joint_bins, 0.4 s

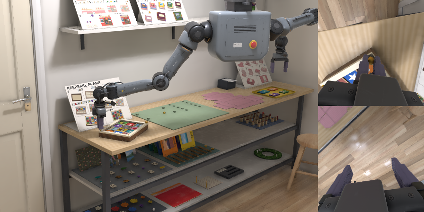R joints -36 106 15 102 -66 9 111, 389 -533 304, 0 0 -100, 0 -100 0, 94. L joints 7 27 74 56 -1 -84 22, 175 772 67, 0 0 -100, 99 11 0, 15. Torso joints 669. Base. Camera -2229 1108 908, 92 -27 -28, -28 -96 1

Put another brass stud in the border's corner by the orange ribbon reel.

128 128 128 128 128 128 128 255 128 129 128 123 128 132 128 0 128 128 128 128
